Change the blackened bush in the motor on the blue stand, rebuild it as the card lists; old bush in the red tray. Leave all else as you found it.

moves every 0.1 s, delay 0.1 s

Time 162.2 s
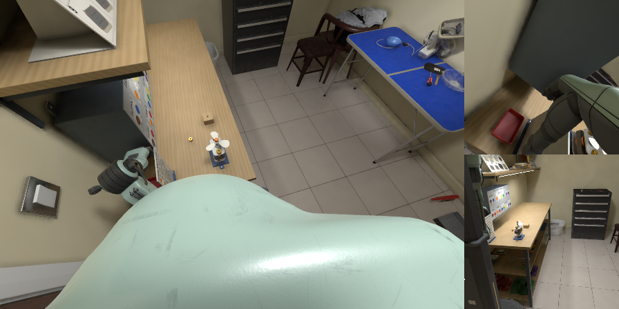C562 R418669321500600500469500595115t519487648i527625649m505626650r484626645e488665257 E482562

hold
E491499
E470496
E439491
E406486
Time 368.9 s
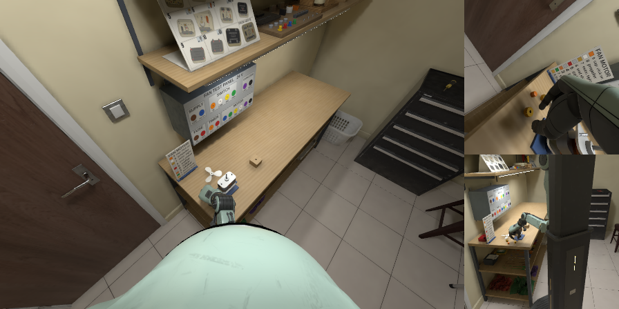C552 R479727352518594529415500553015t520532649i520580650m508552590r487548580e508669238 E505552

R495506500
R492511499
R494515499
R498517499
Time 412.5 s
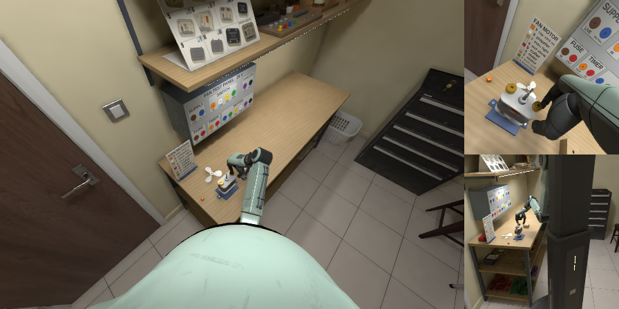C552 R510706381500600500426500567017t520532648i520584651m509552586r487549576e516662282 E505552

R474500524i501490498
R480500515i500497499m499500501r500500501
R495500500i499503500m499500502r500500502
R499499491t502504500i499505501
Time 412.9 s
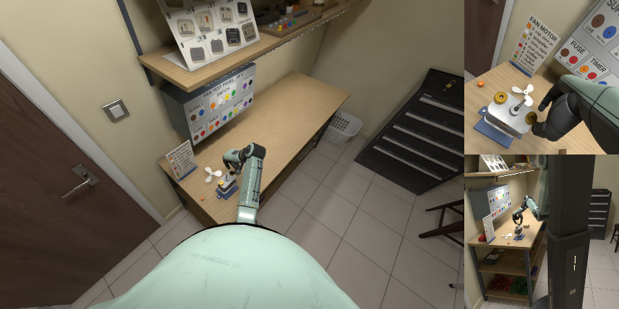C552 R503706386501600500426501567016t517529649i521576649m508552586r487549577e514661286 E505552

R498499488t503504500m500500501
R494500490t504504500
R491501492t504504500
R489501495t505505499
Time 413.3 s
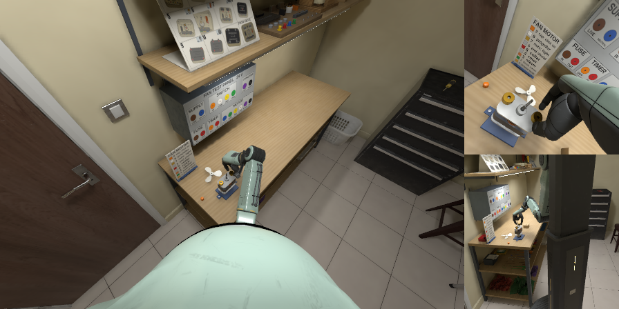C552 R502706383501600500426500567018t517529649i520580650m508552587r487549578e513662282 E505552

R490500496t505507499
R504500487
R518500479t502509499
R515500488t499502500m500500501
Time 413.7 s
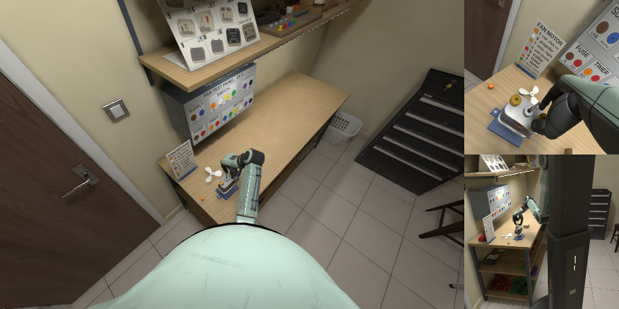C552 R504706377500600500426500567012t522535648i520580650m508552587r487549578e513664277 E505552

R505500503t498498500r500500501
R504501511t497496500i500496499
R506500513i500496499
R510500510i500495499
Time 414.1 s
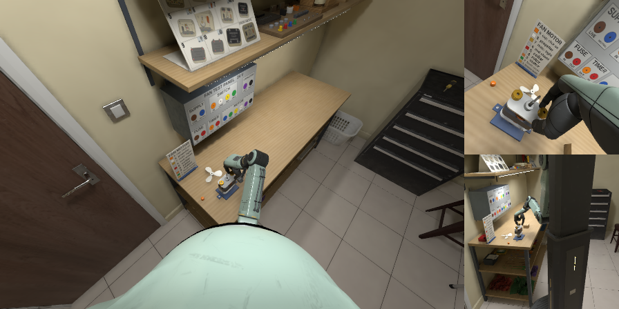C552 R506706379500600500426500567016t520533648i520583650m508552588r487549579e515663280 E505552

R513500506i500494499
R513500501
R512500498i500492499
R507500497i501491499
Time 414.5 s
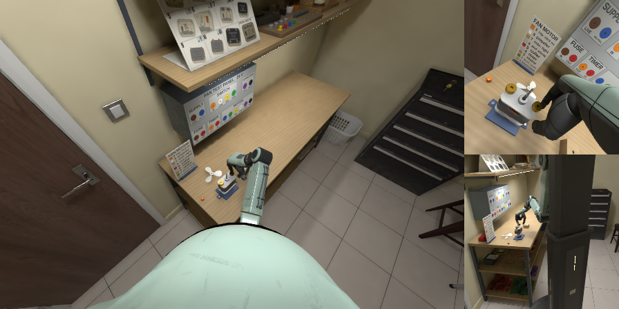C552 R510706381500600500426500567017t519532648i520584651m508552588r487549579e516662282 E505552

Ri501491498
Ri501491498
Ri501491498
hold
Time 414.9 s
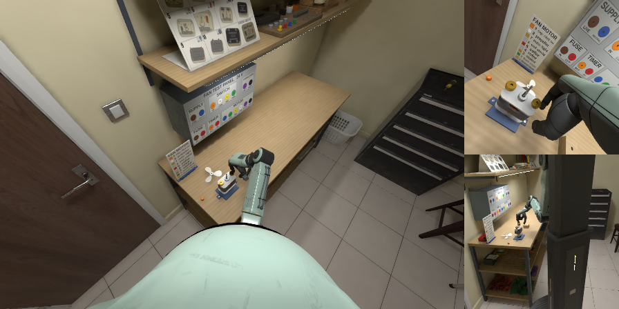C552 R511706381500600500426500567016t519532648i520581650m508552588r487549579e516662281 E505552

R497500500
R483500513
R471500524i500493499
R478499515i500498500
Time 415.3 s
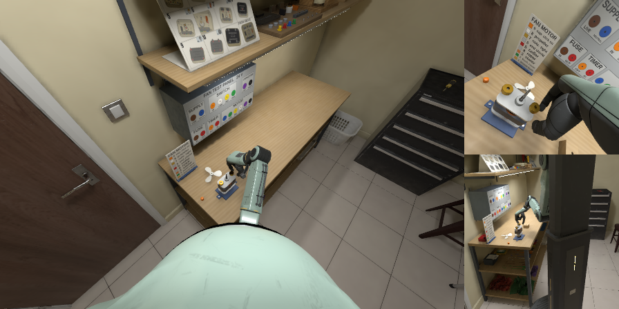C552 R504707386500600500426500567012t519532648i521574649m508552588r487549579e514661286 E505552

R494499500i499504501m500500501
R499500491t502503500i499506501
R498500488t503503500i499506501
R494500489
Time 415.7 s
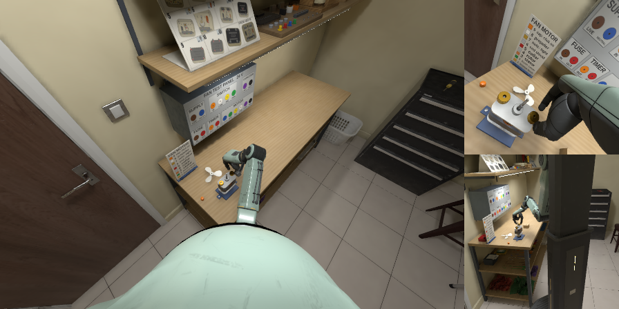C552 R503706384500600500426500567016t516531649i520579650m508552589r487549579e513662284 E505552

R491500492t505503500
R488500496t506504500
R490500496
R504500487t504507499
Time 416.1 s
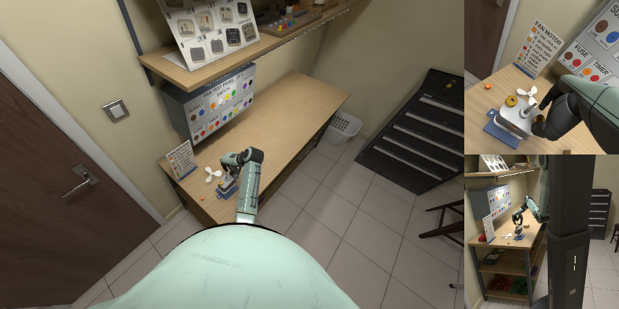C552 R500706381500600500426500567019t521528649i520580650m508552589r487549579e512663281 E505552

R518500480t502507499
R515500489t499502500
R505500503t498499500
R504501511t497498500i500495499
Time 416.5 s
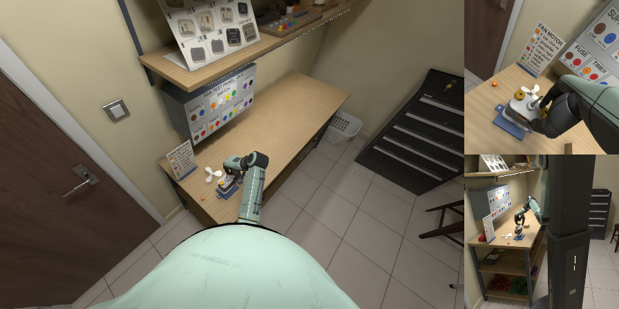C552 R505706377500600500426500567015t521534649i520584651m508552589r487549579e514664278 E505552

R507501512t498498500i500495499
R510500510i500494499
R512500506
R513500501i500493499
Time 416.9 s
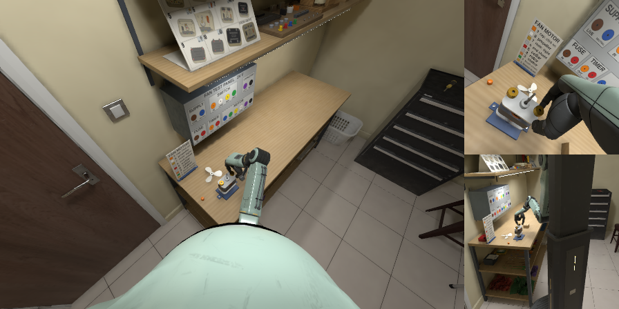C552 R508706381500600500426500567017t520532649i520584651m508552589r487549579e515662281 E505552

R509500500i500492498
R491500512i501491498
R474500524i501491498
R480500516i500498500
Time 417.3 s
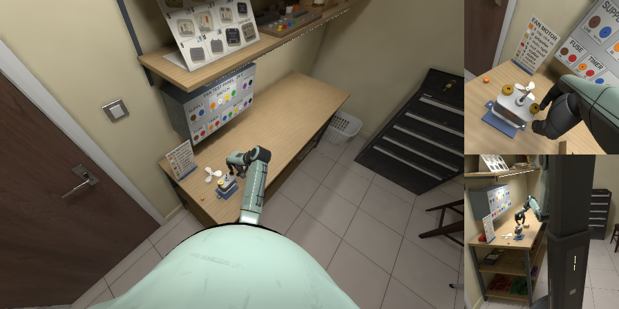C552 R504706386500600500426500567013t519532649i521576649m508552589r487549579e514661287 E505552

R494500500i499503501r500500501
R499500490i499504501
R498500488t503502500
R495500489t505502500i500502500
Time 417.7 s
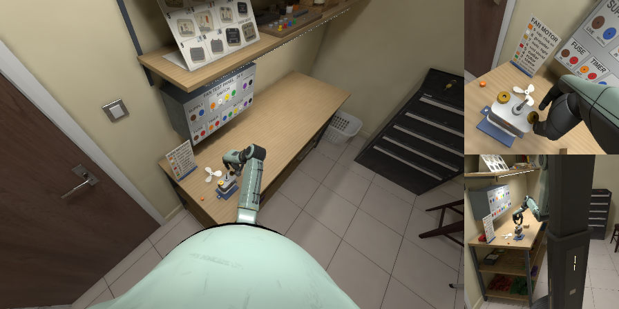C552 R503706384500600500426500567016t516531649i520579650m508552589r487549580e513662284 E505552

R491500492
R488501495t506503499
R490500496t506505499
R505500487t505507499
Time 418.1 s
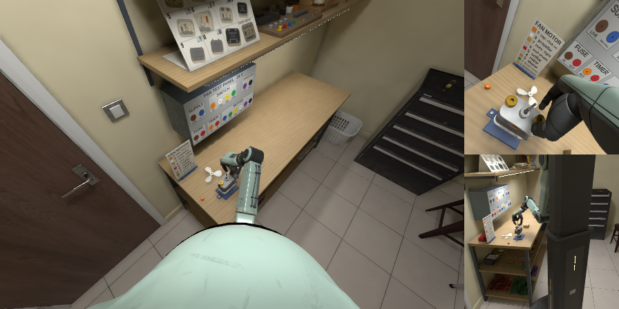C552 R500706382500600500426500567020t521528649i521580650m508552589r487549580e512663281 E505552

R518500479t502508499
R515500488t499502500
R505500503t497499500
R503500511i500496499
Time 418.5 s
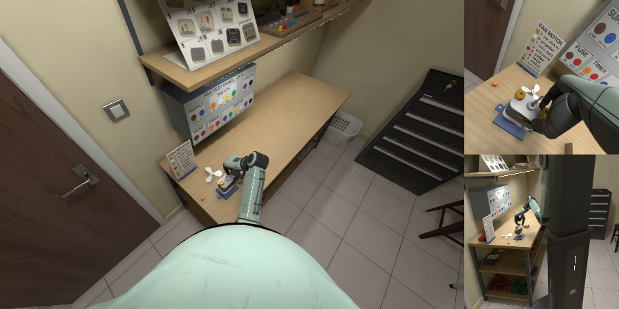C552 R505706377500600500426500567015t522534648i521584650m508552589r487549580e514664278 E505552

R506500513t498498500i499496499
R510500510i499495499
R513499506
R513500501i500494499
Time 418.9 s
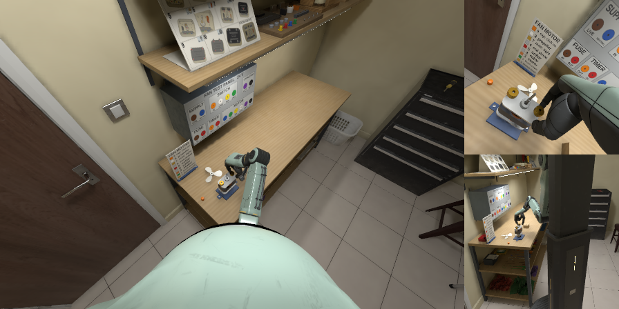C552 R508706381500600500426500567017t520532648i520584650m508552589r487549580e515662281 E505552

R509500500i500492499
R491500512
R475500524i501491499
R480500516i500498500
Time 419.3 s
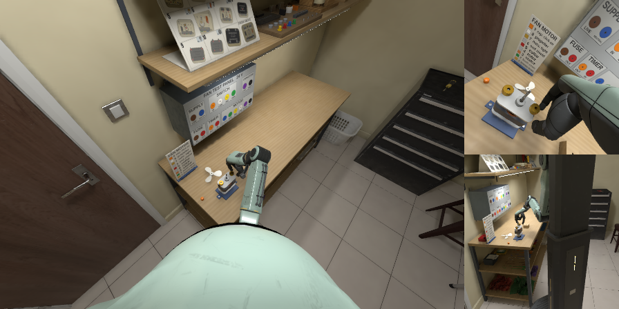C552 R504706386500600500426500567014t520532648i521577650m508552589r487549580e514661286 E505552

R494500500i500502500
R499500491i499504500
R498500488t503504500
R495500489
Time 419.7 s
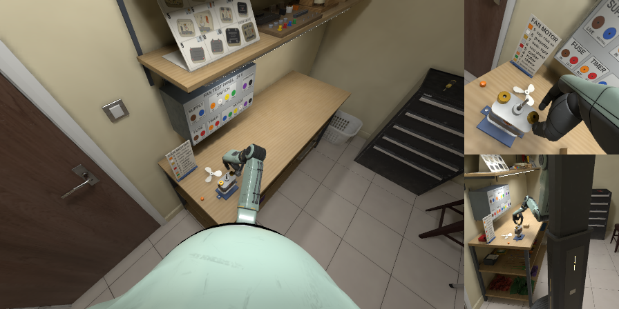C552 R503706384500600500426500567017t517530649i520580650m508552589r487549580e513662284 E505552

R491500492t504504500
R489500495t504505500
R490500496t505506499
R504500487t504508499
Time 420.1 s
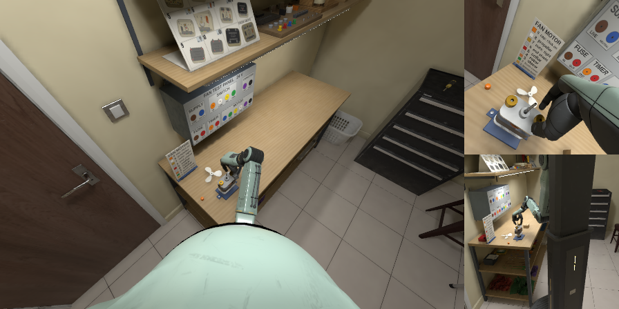C552 R500706381500600500426500567019t520528649i520580650m508552589r487549580e512663281 E505552

R518500479t503508499
R515500489t499502500
R505500503t498498500
R504501511i500496500
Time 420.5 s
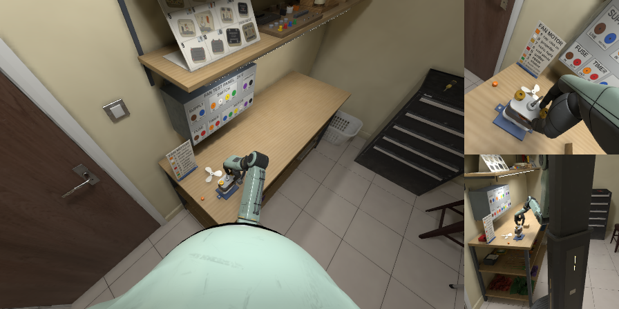C552 R505706377500600500426500567014t521535649i520584650m508552589r487549580e514664278 E505552

R507501513t498497500i500496500
R510500510i500495500
R512500506i500494499
R513500501i500493499
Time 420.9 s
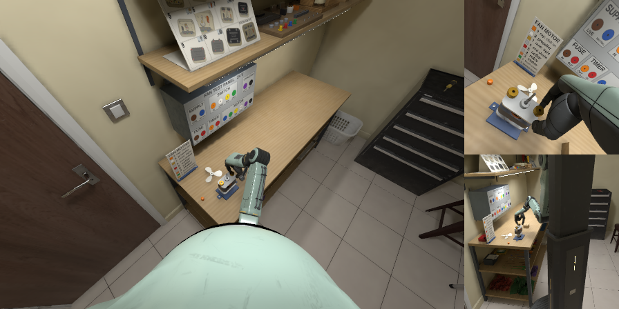C552 R508706381500600500426500567018t519532649i520585651m508552589r487549580e515662281 E505552

R512500498i500492498
R507500497i501491498
Ri501490498
Ri501490498
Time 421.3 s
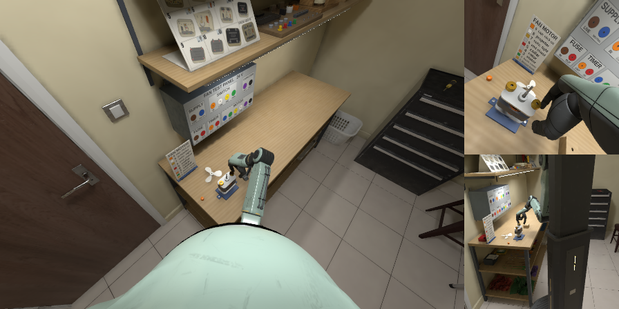C552 R511706381500600500426500567017t519532649i520584651m508552589r487549580e516662281 E505552

Ri501489498
hold
Ri501489498
R497500501
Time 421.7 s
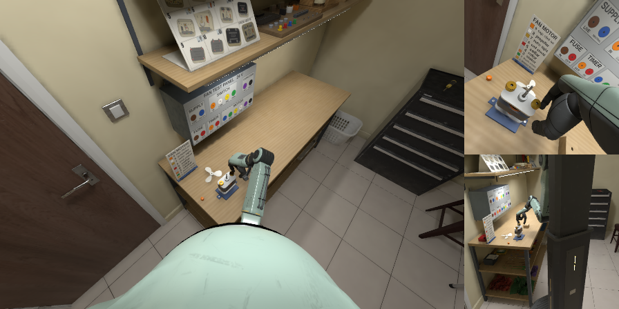C552 R511706381500600500426500567017t519532649i520582650m508552589r487549580e516662281 E505552

R484500513i501489497
R472500523i501491498
R479499515
R494499500i499505501
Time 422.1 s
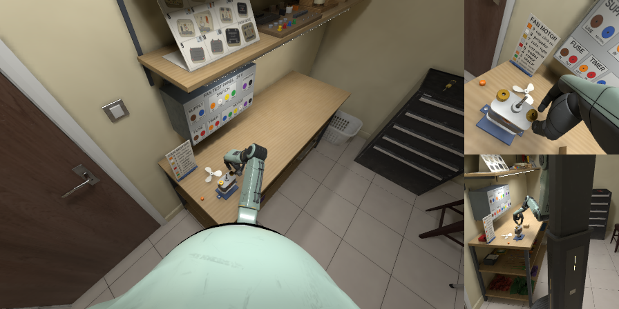C552 R503706387501600500426501567014t518529649i521572648m508552589r487549580e514660287 E505552

R499500491t502503500i499508502
R498500489t503503500
R494500489t505502500i499504501
R491500491t506502500
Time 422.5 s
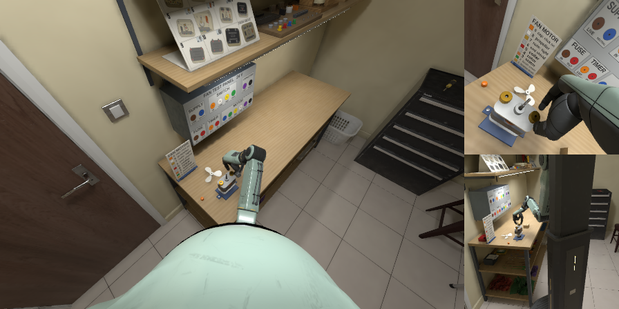C552 R502706383500600500426500567017t517530649i520579650m508552589r487549580e513662283 E505552

R488500495t506504500
R490500496i500501500
R504500488t505508499
R519500480
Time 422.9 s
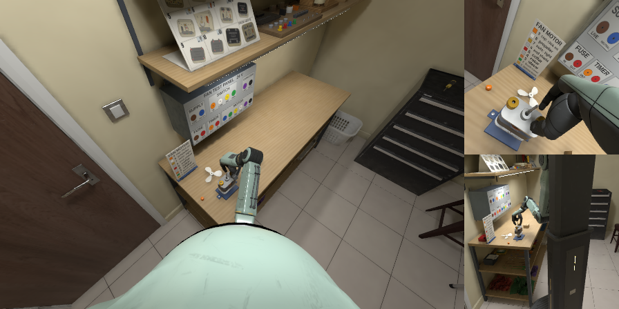C552 R501706379501600500426500567015t522532649i520580650m508552589r487549580e513663279 E505552

R515500488t499501500
R505500503t497498500
R503501511i500495499
R506500513t498498500
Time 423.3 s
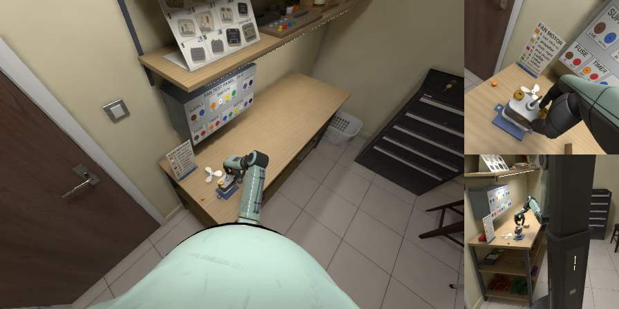C552 R505706378500600500425500567016t521533649i521582650m508552589r487549580e514664279 E505552

R511500511i499496499
R514500508
R514500502i499494499
R512500499i500492499
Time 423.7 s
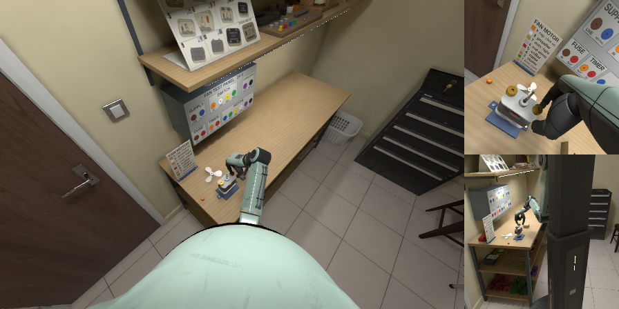C552 R509706381500600500426500567018t520532649i520585651m508552589r487549580e515662281 E505552

R503500501i500491499
R493500504i501491498
R486500502i501491498
R482500498500497500500
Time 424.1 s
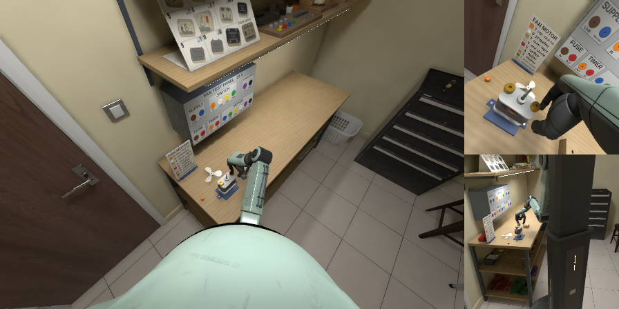C552 R508706382500600500426500567015t520532649i520578650m508552589r487549580e515662282 E505552

R486500497500482500500i500496499
R493500497500467500500
R499500500499460500500i500498500
R501500501499458500500i499499500
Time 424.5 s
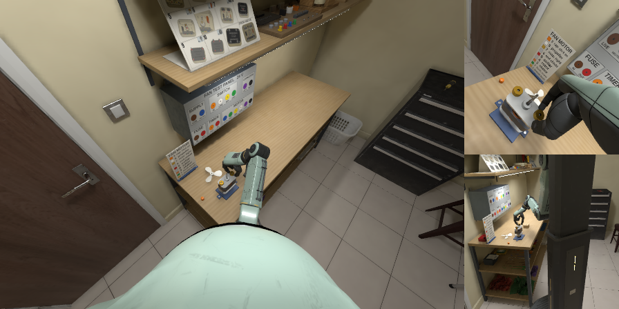C552 R504707382501600501405500532014t520532649i521577649m508552589r487549580e517657293 E505552

R500499502499460501500i499500500
R499499500499474501500i499500500
R499498499500491500500i499500500
Ri499502500
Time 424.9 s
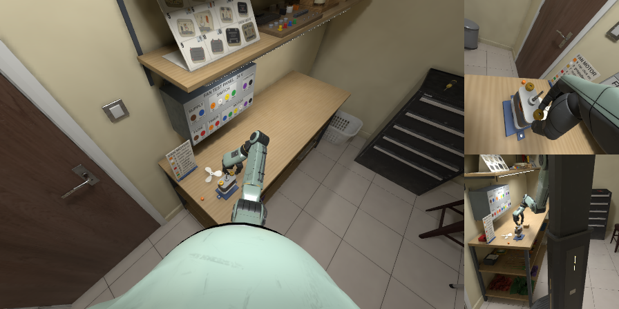C552 R504706381500600500400500493014t520532649i520578650m508552589r487549580e518651304 E505552

R500499500i500502500
Rt500502500i500499500
Rt499506500i500497501
hold
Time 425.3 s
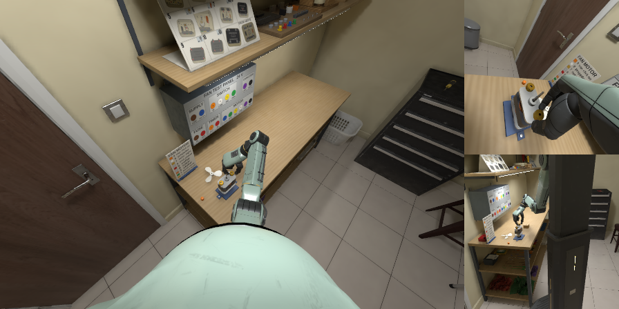C552 R504706381500600500400500493012t520534649i521578650m508552589r487549580e518650304 E505552

Rt500505500i501495500
Rt500500499i501493500
Rt501505498i501494498r500500499
Rt501512497i501488496m500500497r500500497
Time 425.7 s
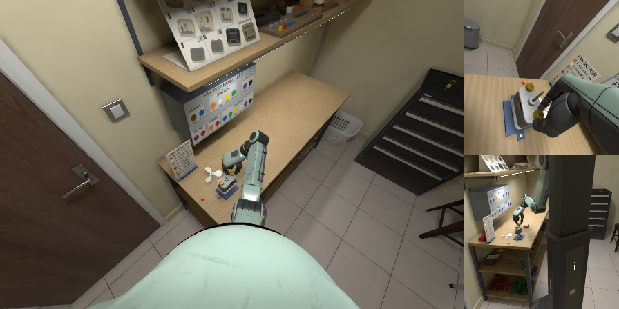C552 R504706382500600500400500493009t519536648i521575651m508552589r487549580e518650304 E505552

Rt502519495i503482494m500500496r500500496
R501500500500503500500t502519495i503482494
R501500500500518500500m500500496r500500497
R500500500500534500500m500500496r500500497
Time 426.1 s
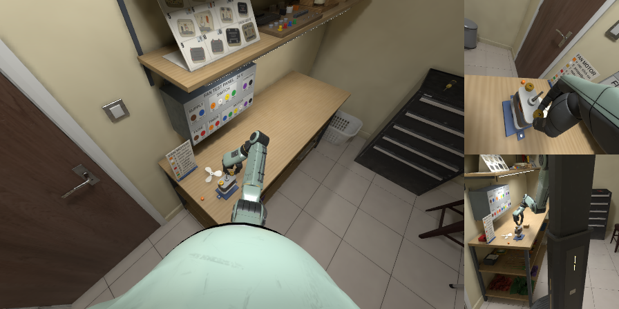C552 R504706381500600500400500505006t519538648i521575650m508553585r487549576e518653301 E505552

R500500500500541500500m500500496r500500497
R501500500500543500500t505517495m500500496r500500497
R501500500501542500500m500500496r500501497
R501500500501539499500
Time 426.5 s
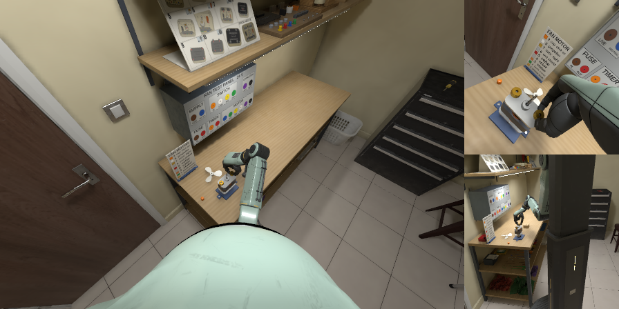C552 R504706381500600499423500564006t515538648i522574650m508553580r487549572e515662283 E505552

R501500500501537499500t509517495m500500497r500501497
R501500500501534500500
R502500500500533500500t511517495m500501498r500501498
R501500500500532500500
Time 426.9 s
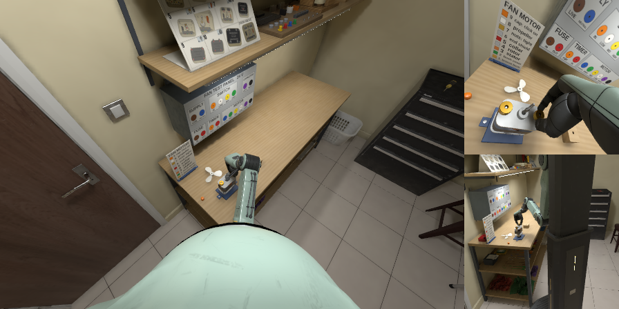C552 R504706381499600500466500594006t514538648i522574650m508553577r487550569e510666271 E505552

R501500499500531499500t512517495r499502499
R501500499500525499500
R500500499500513500500t514518495
hold
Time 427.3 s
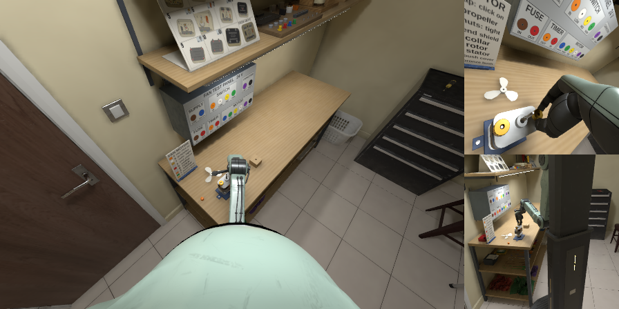C552 R504706381500600500500500600005t515539648i522573650m508554576r486552568e507667267 E505552

hold
Rt510514496i501488496
R497500499500499500500t504505499i500495499
Rt500499500i501500500
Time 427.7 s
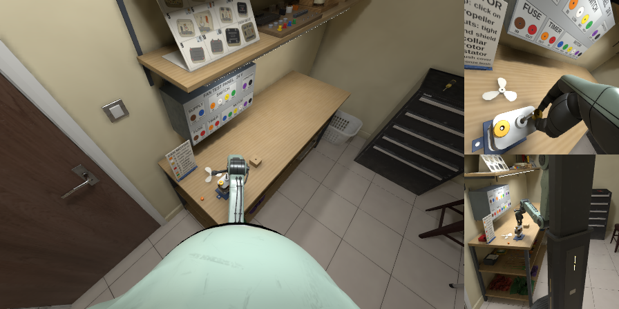C552 R505706381500600501500499600006t514539648i521573650m508554576r486552568e507667267 E505552

R497500499499499500500i500501500
Rt501499500
Ri500500499
Rt502498500i500502500
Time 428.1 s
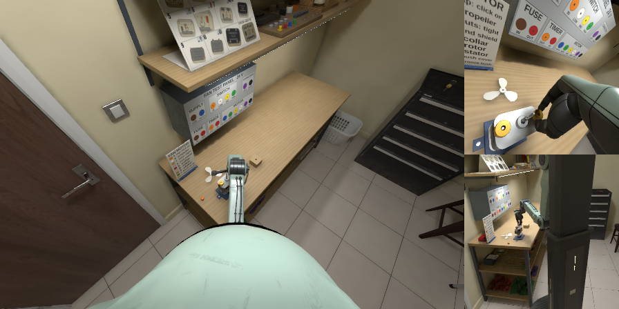C552 R504706381500600500499500600009t513537648i521576650m508554576r486552568e507667267 E505552

R499499499t503494500i499505499m500500502r500499503
R499491499t505494501i499506500m500497505r500499506
R500483501t504496501i499504500m500498509r500499506
R503482506m500500505r501499506
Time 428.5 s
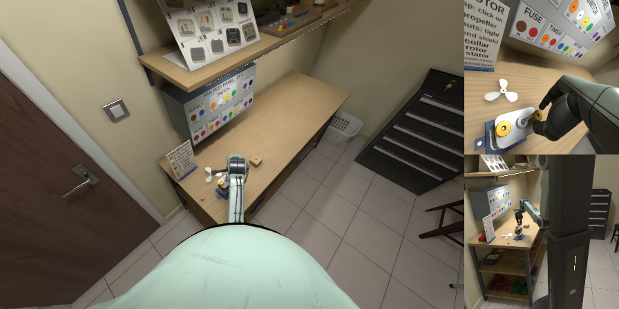C552 R504702381500600500499500600017t518531649i520581650m508551581r486551573e508667268 E505552

R504485513500499500500m500500503r501498505
R498489524500497500500t501501500m500499504r500498505
R489493532500495500500
R474502530500493500500m500500503r500499502
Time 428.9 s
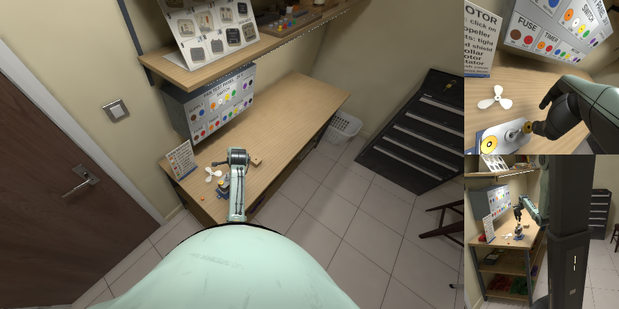C552 R503697391500600500495500600016t519531649i520582650m508550587r486549579e507664279 E505552

R462510523500493500500m500501502
R458519514500493500500
R459525509501494500500
R463532505501495500500m499501502
